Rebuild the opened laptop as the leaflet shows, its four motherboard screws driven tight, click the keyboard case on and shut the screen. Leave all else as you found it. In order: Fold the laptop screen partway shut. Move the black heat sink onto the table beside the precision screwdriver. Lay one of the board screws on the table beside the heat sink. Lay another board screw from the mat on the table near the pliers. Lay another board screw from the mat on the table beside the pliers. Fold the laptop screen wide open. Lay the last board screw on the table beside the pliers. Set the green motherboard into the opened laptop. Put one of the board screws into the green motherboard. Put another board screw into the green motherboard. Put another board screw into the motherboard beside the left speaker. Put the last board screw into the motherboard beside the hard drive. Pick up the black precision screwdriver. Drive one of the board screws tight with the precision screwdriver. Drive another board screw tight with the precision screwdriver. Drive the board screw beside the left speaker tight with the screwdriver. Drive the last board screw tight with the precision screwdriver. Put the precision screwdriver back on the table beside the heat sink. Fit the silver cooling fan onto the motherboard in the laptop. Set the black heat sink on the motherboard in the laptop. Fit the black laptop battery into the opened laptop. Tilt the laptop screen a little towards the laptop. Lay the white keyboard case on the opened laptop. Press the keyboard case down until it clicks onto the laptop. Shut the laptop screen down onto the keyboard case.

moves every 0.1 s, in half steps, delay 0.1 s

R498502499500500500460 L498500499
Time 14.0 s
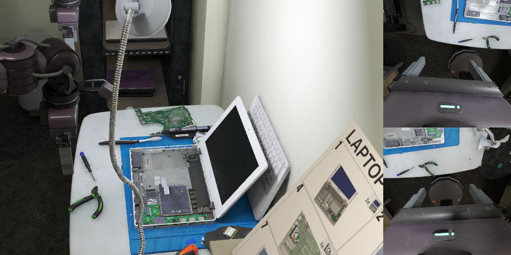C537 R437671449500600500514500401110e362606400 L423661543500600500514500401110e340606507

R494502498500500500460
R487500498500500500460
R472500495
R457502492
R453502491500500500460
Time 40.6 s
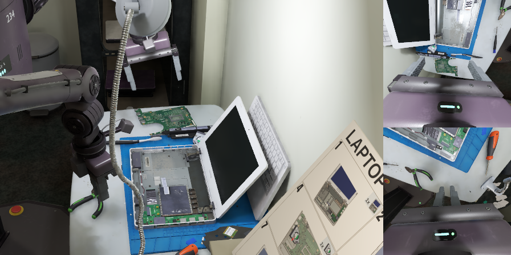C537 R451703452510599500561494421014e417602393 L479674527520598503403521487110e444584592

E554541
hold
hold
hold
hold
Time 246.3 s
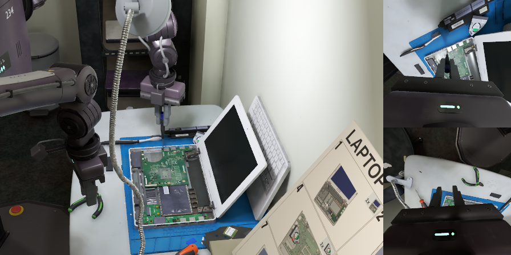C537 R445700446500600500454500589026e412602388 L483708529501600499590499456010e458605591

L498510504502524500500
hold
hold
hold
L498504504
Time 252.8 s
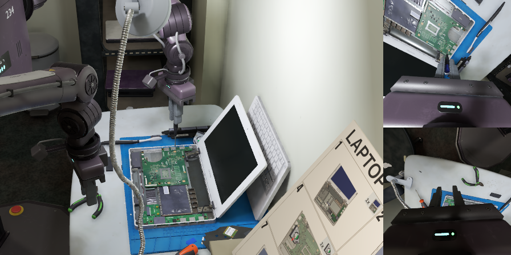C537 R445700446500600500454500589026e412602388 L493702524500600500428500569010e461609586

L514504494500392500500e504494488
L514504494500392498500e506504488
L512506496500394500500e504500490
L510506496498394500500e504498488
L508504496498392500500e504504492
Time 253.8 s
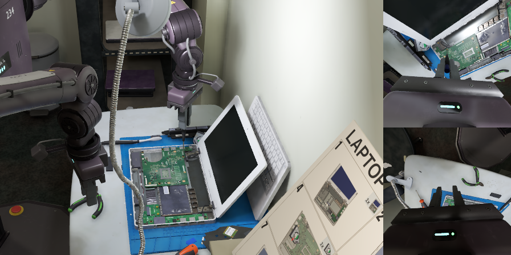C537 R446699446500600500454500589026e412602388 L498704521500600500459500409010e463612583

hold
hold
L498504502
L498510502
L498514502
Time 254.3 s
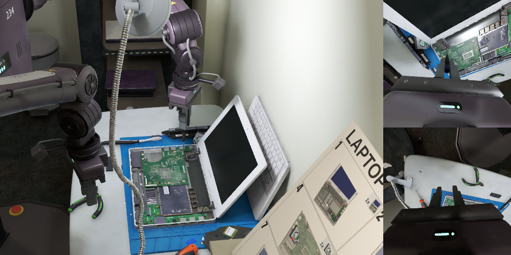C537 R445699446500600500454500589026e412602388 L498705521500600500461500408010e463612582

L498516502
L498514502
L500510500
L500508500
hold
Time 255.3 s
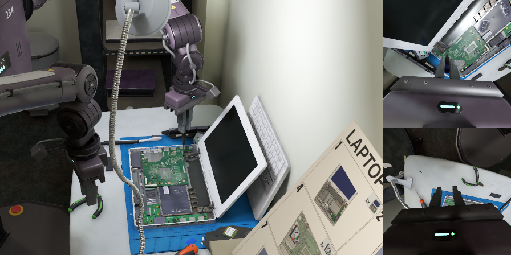C537 R445699446500600500454500589026e412602388 L498707521500600500423500436010e464611581

L498510502500616500500e498478490
L498510502500618500500e498476488
L498510502500618500500e498482492
L498510502500616500500e500496498
L498510502500618500500e500502502
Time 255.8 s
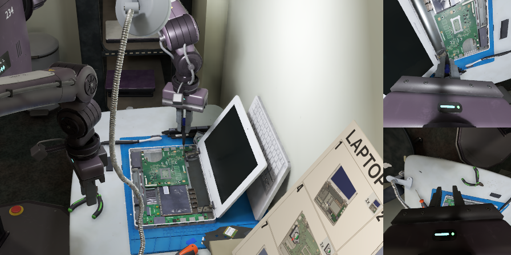C537 R445699446500600500454500589026e412602388 L497707521500600500409500540010e463605578

L498510504500618500500
L498510504500616500500e500502502
L498510504500616500500e500502502
L498510504500618500500e500502502
L498510504500618500500
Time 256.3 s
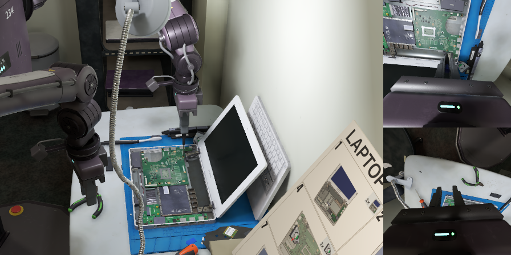C537 R445699446500600500454500589026e412602388 L497707521500600500496500600010e463605578

L498510504500616500500e500502504
L498510504500616500500e500500500
L500510504500618500500e500502502
L500510502500618500500e502506500
L500510502500616500500e502506500
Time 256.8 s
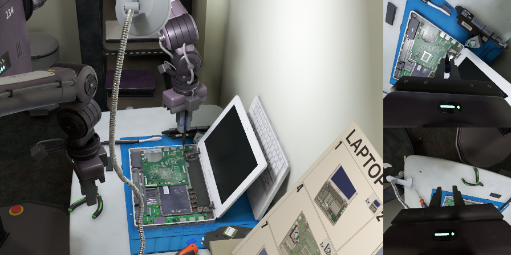C537 R445699446500600500454500589026e412602388 L497707522501600500588500548010e463605579

L500510502500616500500e500498498
L500510504500618500500e500500498
L500510504500610500500
L498510504500568500500
L498510502
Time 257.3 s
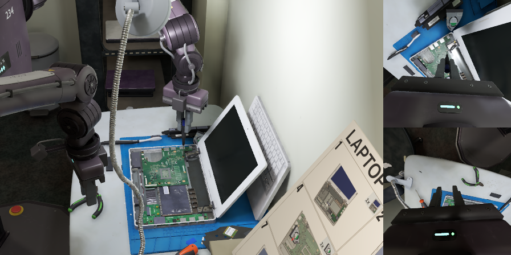C537 R445699446500600500454500589026e412602388 L498707522500600500586500450010e463605578

hold
hold
hold
hold
L498502504
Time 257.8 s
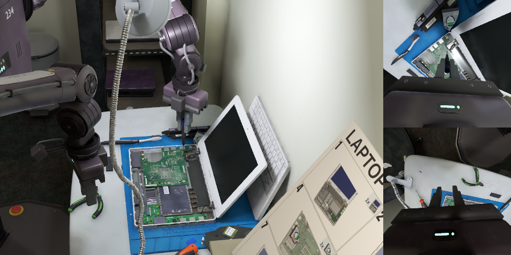C537 R445699446500600500454500589026e412602388 L498707521500600500584500446010e463604578

L498498504
L498494502
L498492502500492500500
L500496502500452500500
L500500502498408500500
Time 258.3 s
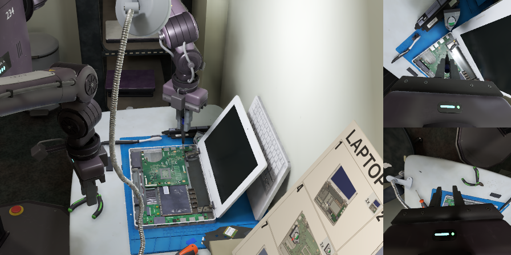C537 R445699446500600500454500589026e412602388 L497706522500600500592500460010e463604579

L498502502498388500500
L498502502500386500500
L498502502500386500500
L498502502500384500500e502514504
L498502502500384500500
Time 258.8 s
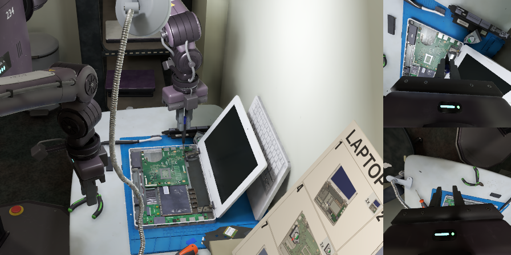C537 R445699446500600500454500589026e412602388 L497706522500600500584500554010e463610582

L500502500500386500500e502504496
L500502500500386500500e500496498
L500500500500384500500e500498500
L498502502500384500500e500496498
L498502502500384500500
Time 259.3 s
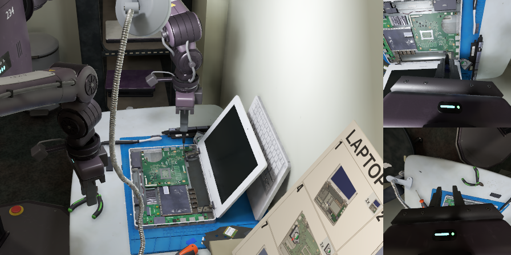C537 R445699446500600500454500589026e412602388 L497706521500600500489500599010e463612582

L498502500498386500500e500496498
L500502502498384500500
L500500500500384500500e502494492
L500502502500384500500e502492490
L502500500500384500500e500494498
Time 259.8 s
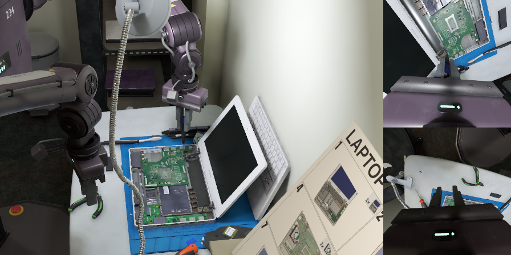C537 R446699446500600500454500589026e412602388 L498706521501600500403501523010e464612582

L498502502498386500500e500498498
L498502502498386500500e500502500
L500502504500384500500e500496498
L500502504500384502500
L500502502498394500500e500494496
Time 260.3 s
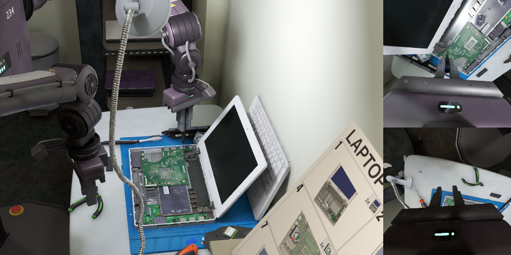C537 R445699446500600500454500589026e412602388 L498706521501600500428501431010e463612582

L498508502498434500500
L498510500500478500500
L500512502500496500500
L500510502500508500500
L500510502500550500500e500486494
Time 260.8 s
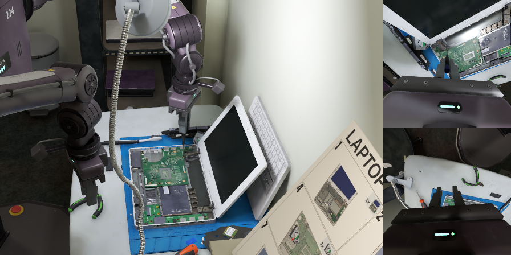C537 R445699446500600500454500589026e412602388 L498707521500600500459500409010e464612582

L498510502500594498500
L498510502500614498500
L500510502500618500500
L500510502500618500500
L498510502500618498500
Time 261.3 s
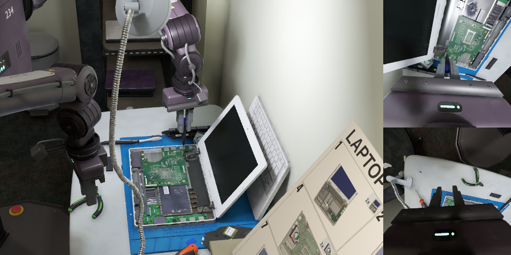C537 R445699446500600500454500589026e412602388 L498707521500600500403500475010e464608580

L498510502500618498500
L498510502500618500500
L498510502500618500500e500500500
L498510502500616500500e500502502
L498510502500616500500e500502502
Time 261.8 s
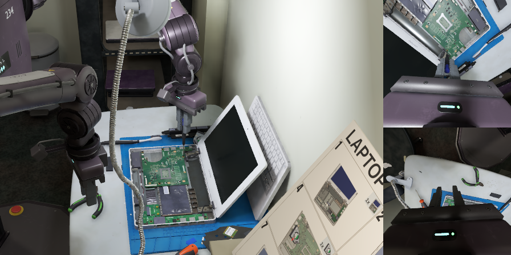C537 R445700446500600500454500589026e412602388 L497707521501600500435500576010e463605578

L498510502500618500500
L498510504500620500500e500502502
L498510504500618500500e500504504
L498510504500618500500e500504504
L498510504500618500500e502504498
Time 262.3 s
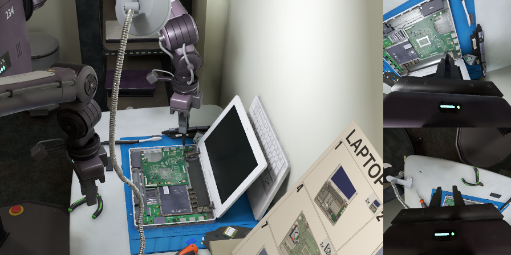C537 R445699446500600500454500589026e412602388 L497707521501600500539500592010e463605579

L498510504500618500500e502506498
L500510504500618500500e500498496
L500510504500616500500e500500498
L500510502500618500500e502502498
L500510502500618500500e502502498
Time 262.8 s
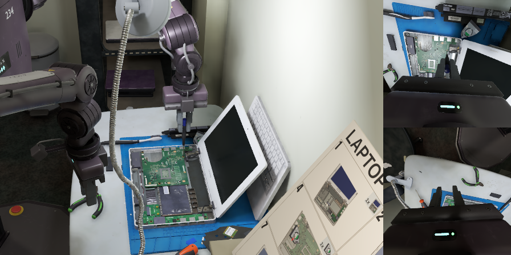C537 R445699446500600500454500589026e412602388 L497707522500600500600500506010e463605579

L498510502500610500500e502504496
L498510504500568498500
L498510504500524500500
hold
hold
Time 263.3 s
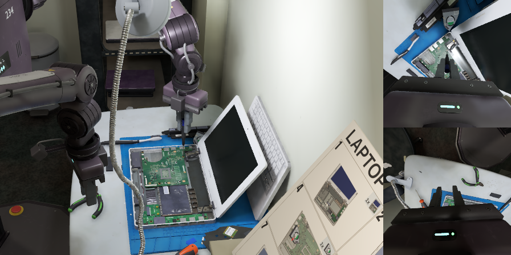C537 R445699446500600500454500589026e412602388 L498707521500600499584499446010e463605579

L498502504
L498498504
L500494502
L500492500500494498500
L498496502500452498500
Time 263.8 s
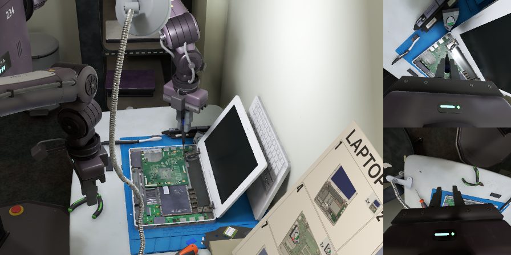C537 R446699446500600500454500589026e412602388 L498706522500600500584500446010e463605579

L498500502500406500500
L498502502498388502500
L498502502498386500500
L498502502500384500500
L498502502500386500500e502514502
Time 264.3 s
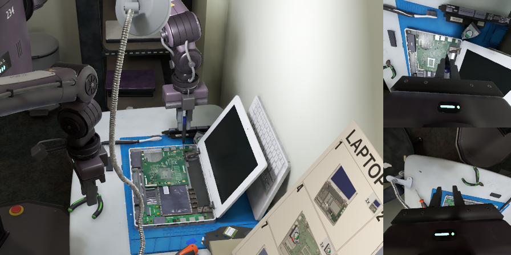C537 R446699446500600500454500589026e412602388 L497706522500600500594500534010e463610582

L500502500500386500500e502504496
L498502500500384500500e500494498
L498502500498384500500
L498502502498384500500e500496498
L500502502500384500500
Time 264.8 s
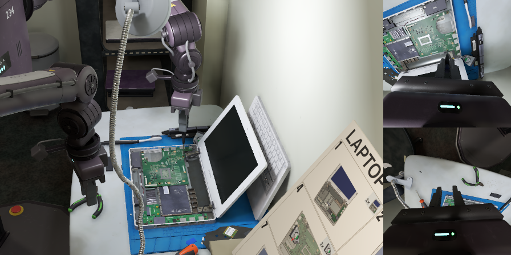C537 R445699446500600500454500589026e412602388 L497706521500600499511501599010e463613583

L500500500500386500500e500492496
L500502502500386500500
L500500500500384500500e500494498
L498504502498384500500e500494496
L500500502498384500500e500498498
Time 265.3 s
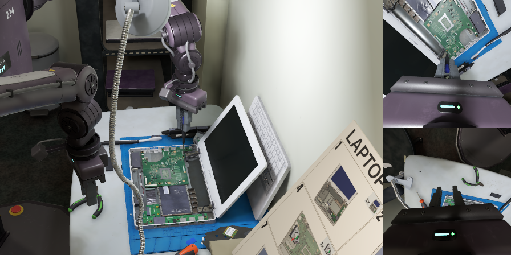C537 R446699446500600500454500589026e412602388 L497706521501600500416501554010e464612582

L500502502500384502500e502498494
L500502502500384500500
L498502502500386500500e500496498
L500502502498386500500e500494496
L500500502498384500500e500494496
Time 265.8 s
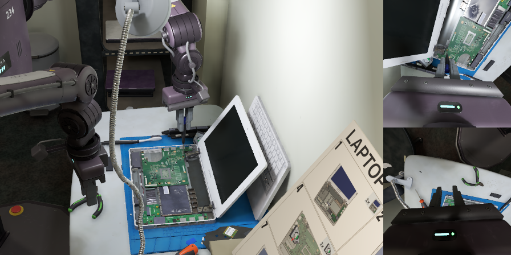C537 R446700446500600500454500589026e412602388 L498706521501600500414501449010e464612582

L498502504498392500500e500496498
L500506502500434500500
L500512502
L498514502
L498510502500508500500
